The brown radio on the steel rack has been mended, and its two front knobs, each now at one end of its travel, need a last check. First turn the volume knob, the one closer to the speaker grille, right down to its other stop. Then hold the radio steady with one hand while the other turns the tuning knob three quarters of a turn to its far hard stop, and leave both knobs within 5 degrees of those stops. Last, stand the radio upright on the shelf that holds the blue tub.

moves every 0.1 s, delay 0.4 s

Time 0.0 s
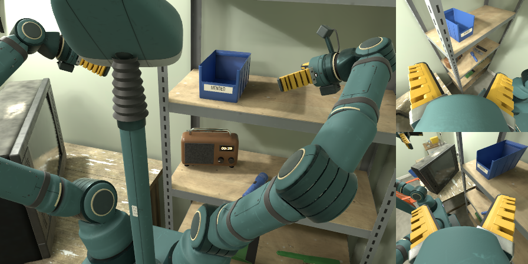C529 R558567439433543561566497575087e544577346 L432567473575544549544521413087e371588381

hold
R500497500 L500497500
R500490500e500491500 L500490500e500491500
R500482500e500482500 L500482500e500482500
R500476500e500477500 L500476500e500477500
R500475500e500477501 L500475500e501477501
R500478500e500478501 L500478500e500478500
R500484500e500480498 L500485500e499481498
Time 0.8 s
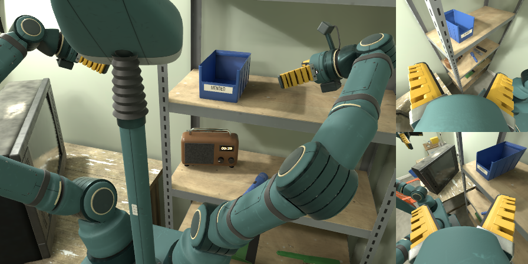C529 R558563440433543561566497575087e544573347 L433563473575544549544521413087e371584381

R500493500 L500493500
hold
hold
hold
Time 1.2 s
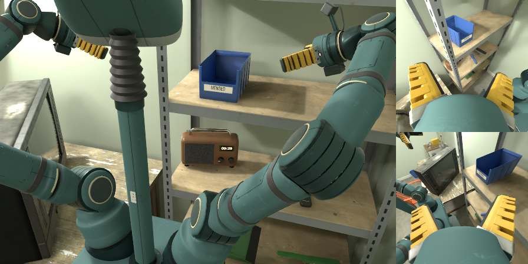C529 R558554440433543561566497575087e544564347 L432554473575544549544521413087e371575381

hold
hold
R499500500
R499501502500499499500
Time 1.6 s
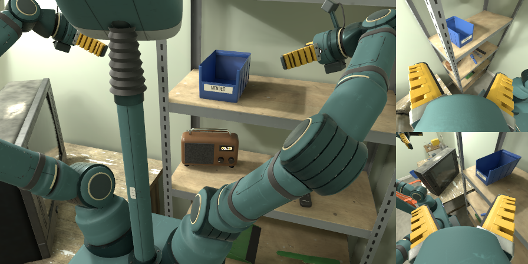C529 R558554439433543561566497575087e544564346 L432554473575544549544521413087e371575381

R497503504500499497500e497496503
R496505507500498496500e494494505
R494507508500498495500e493493507
R493509510500497494500e493492508
R493511512500496493500e492491510 L500500500
R493513514500495492500e492490513
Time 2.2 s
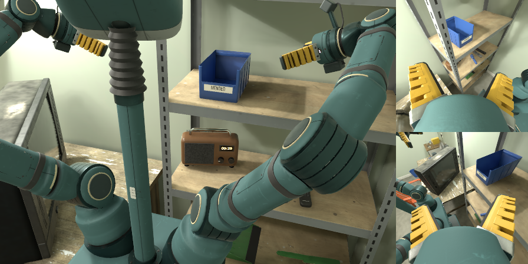C529 R558555441434545560565495576087e543562348 L433554473575544549544521413087e371575381

R492516516500495491500e491490515
R492519518500494491500e491489517
R492523518500492491500e492488519
R493525519500491491500e493488521
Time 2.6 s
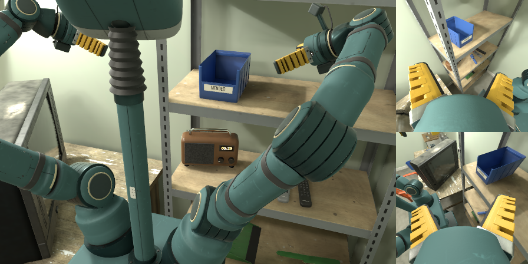C529 R555559445435551557561490579087e540559352 L433554473575544549544521413087e371575381

R494529519499490491500e495489523
R495532519499489491500e496491525
R495536518499487492500e498491527
R497539517500486494500e501492528
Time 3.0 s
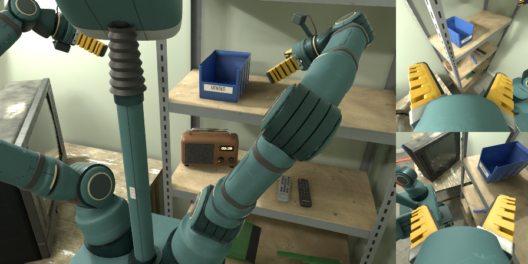C529 R552567452437559550550482584087e537554360 L432554473575544549544521413087e371575381

R498542515500486495500e504494528
R499544512501485496500e506496529
R499545509502484498500e509498528
R499545506502484500500e513500527
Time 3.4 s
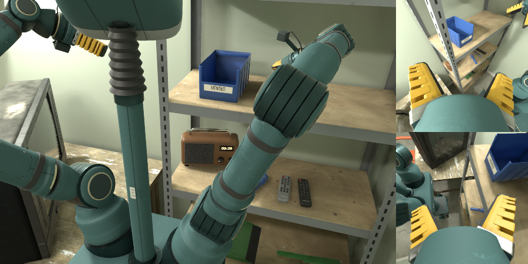C529 R549581460437567539533478592087e536550371 L432554473575544549544521413087e371575381

R499545503503484502500e516503525
R499545500505484503500e519505524
R499544497506484505500
R498540494508485506500
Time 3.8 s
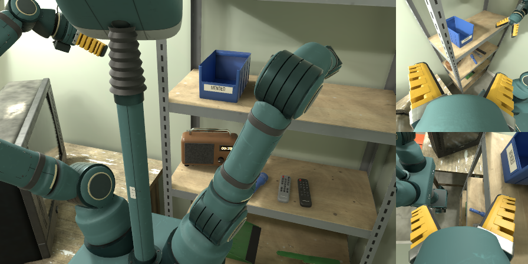C529 R549599465432569525511476596087e540549383 L432554473575544549544521413087e371575380

R497539492509485507500e526512514
R496535490511486508500e527514510
R496534487513486510500e530517506
R495529486515488511500e529517502
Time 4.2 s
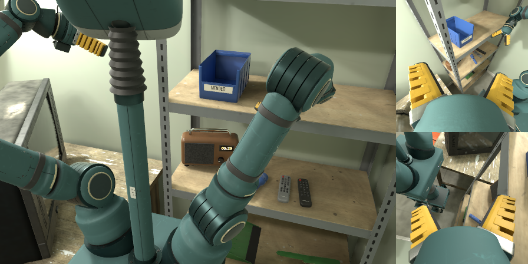C529 R548618465424563513490468594087e549552392 L432554473575544549544521413087e371575381

R494524486516490511500e528518498
R493520486517491510500e526518494
R493517486517493509500e525518491
R494513486519494510500e524519488
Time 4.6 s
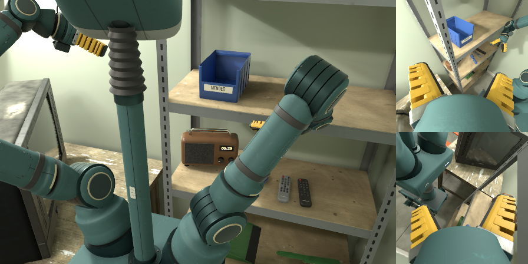C529 R546633460414551507477451584087e561559395 L432554473575544549544521413087e371575381

R495510486519495509500e521519485
R495508487520496508500e519519483
R494505488519497507500e517517482
R495502488519498507500e515517480
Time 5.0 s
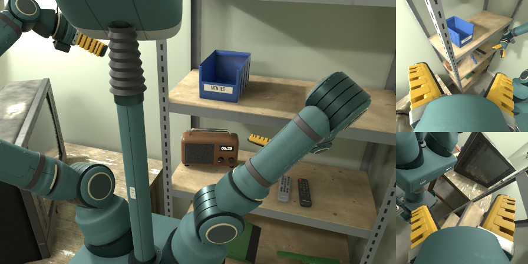C529 R543641454406535508478426563087e572566391 L432554473575544549544521413087e371575381

R496501488519499506500e512516479
R497500489518500505500e510515480
R497499491517501504500e508514481
R497498492516501504500e506513481
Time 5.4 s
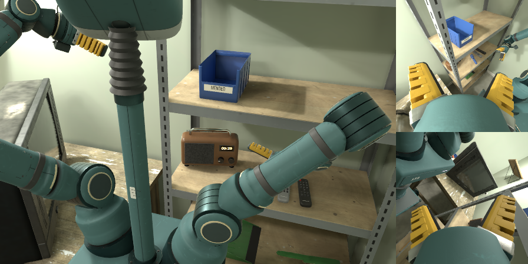C529 R541643449403523511483411542087e579574383 L432554473575544549544521413087e371575381

R498497493514501503500e504511483
R498497494512501502500e503509485
R498498494510501502500e503508486
R499498495509501501500e502507488
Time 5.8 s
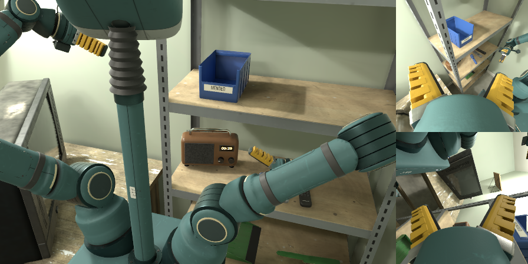C529 R540643445402513516490402517087e582580375 L432554473575544549544521413087e371575381

R500498496507501501500
R500499497505501501500
R499499499503500500500
R499499500502500500500
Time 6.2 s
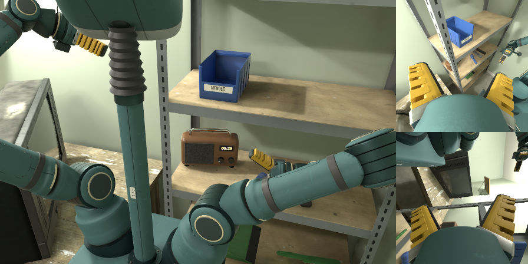C529 R539642442402507519493400500087e583583369 L432554473575544549544521413087e371575381

hold
hold
R496506511498504498460
R492513524497509497460
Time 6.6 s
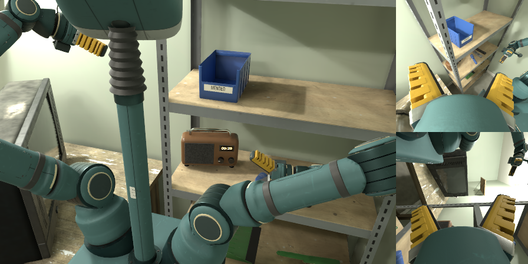C529 R539642441402506520493400493087e583584367 L432554473575544549544521413087e371575381

R488519537496513495460
R488522544495516495500
R488525549495519495500
R490526549495520495460
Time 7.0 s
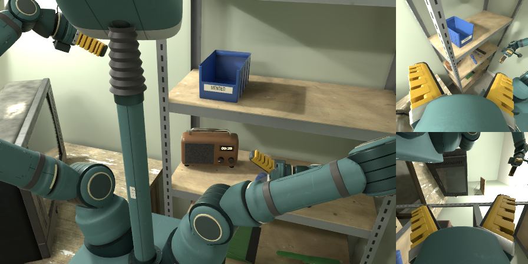C529 R538643444403507524491401495087e585585369 L432554473575544549544521413087e371575381

R492526550495520495463
R495524549496519496500
R496523549496520497500
R496522547496520497500
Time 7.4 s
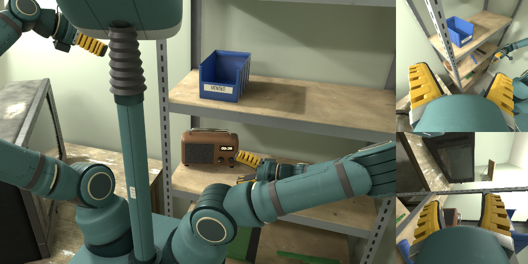C529 R532654465413516547485401505049e593595377 L432554473575544549544521413087e371575380

R496519543496518498500
R496517541496517498500
R496515541496517498500
R497513542496517499500
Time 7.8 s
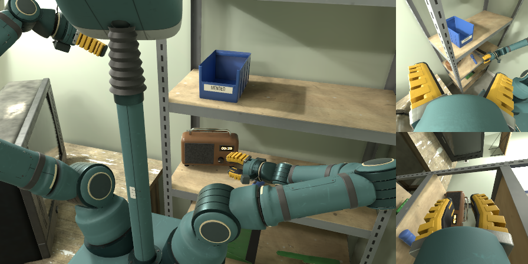C529 R530664485430522567483403515019e601616386 L432554473575544549544521413087e371575380

R496511544496518499500
R494510546495519499500
R491507547495519499500
R490504548494519499500
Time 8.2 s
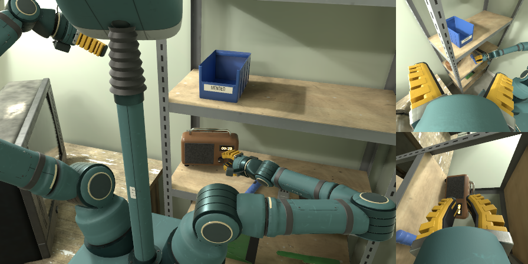C529 R528669500445527579485404523019e603649395 L432554473575544549544521413087e371575381

R488501547494519498500e471524560
R486498548494520498500e468513564
R483495547493520498500e465503566
R482492546493519497500e463493564
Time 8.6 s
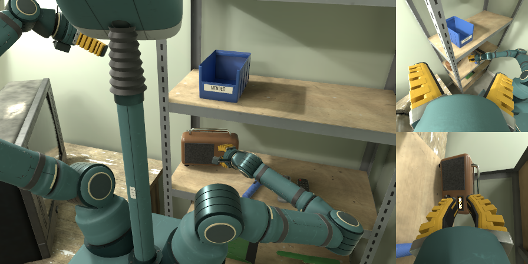C529 R525673519466534588491406533019e594671415 L432554473575544549544521413087e371575381

R484491538494516497500e467488553
R486491528496512498500e474487539
R492494515498507499500e484492522
Re494497508
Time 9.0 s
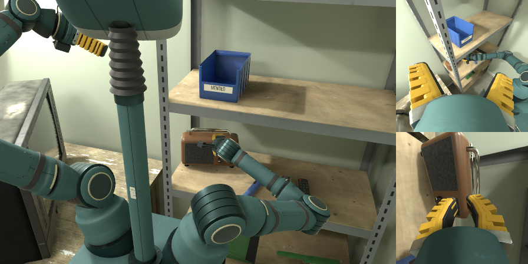C529 R519672539491543590499410543019e580672441 L432554473575544549544521413087e371575381

hold
R501500500
R501500502
R501499509498499500500
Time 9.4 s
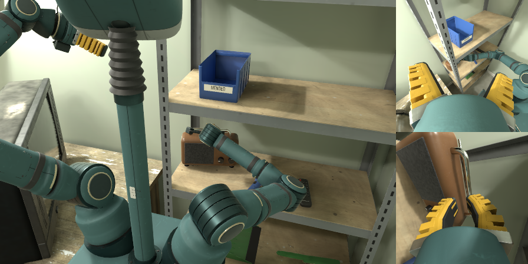C529 R515669549505548588503412548019e573669452 L432554473575544549544521413087e371575380

R501498517496499500500
R502498523495499500500e491488514
R502499526494499500500e489488515
R502501523e490491513
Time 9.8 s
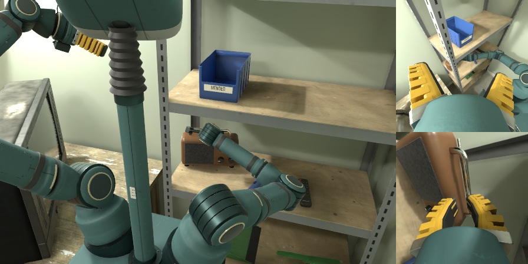C529 R515669550505548588503412548019e573668453 L432554473575544549544521413087e371575381

R501504517498500500500e492496509
R501506511
R500505509
R500505507
